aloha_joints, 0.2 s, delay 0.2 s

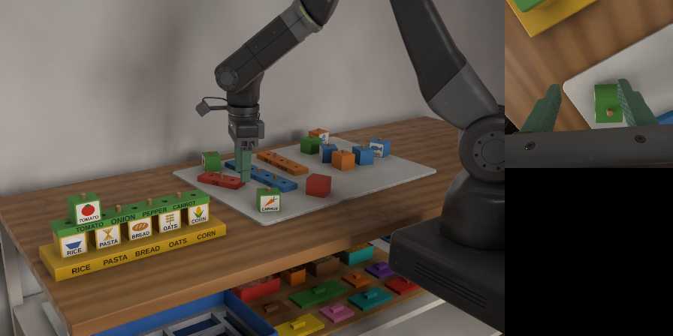R joints -38 42 88 0 50 -30, 493 254 115, 1 1 -100, 93 -37 0, 60. Torso joints 531. Base. Camera -518 902 541, 79 -52 -33, -55 -83 1
[-0.659, 0.725, 1.533, 0.003, 0.874, -0.529, 0.55, 0.531, 0.000, 0.000, 0.000]

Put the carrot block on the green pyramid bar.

[-0.543, 0.725, 1.640, -0.003, 0.775, -0.581, 0.55, 0.531, 0.000, 0.000, 0.000]
